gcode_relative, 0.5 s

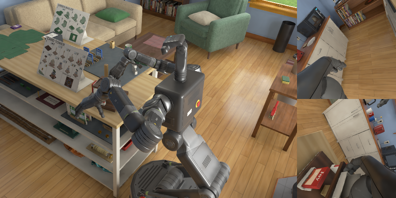R 497 -12 159, 38 9 -92, -22 98 1, 62, tips 14 5 124, 23 81 126, 6 82 125, -10 43 56, -22 42 51. L 277 429 292, 0 0 -100, -86 -51 0, 96, tips 15 12 123, 21 -106 124, 4 -106 125, -13 -107 122, -28 -104 102. Base. Camera -480 1150 1183, 41 -68 -60, -83 -56 7

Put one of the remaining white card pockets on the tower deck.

T1 G91 G1 X2.1 Y2.6 Z-2.6 A-1.0 B1.5 C0.1 S47.9
T1 M100 (thumb) -1.7 -11.8 0.1
T1 M100 (index) 0.6 5.5 0.4
T1 M100 (middle) 0.2 5.2 0.9
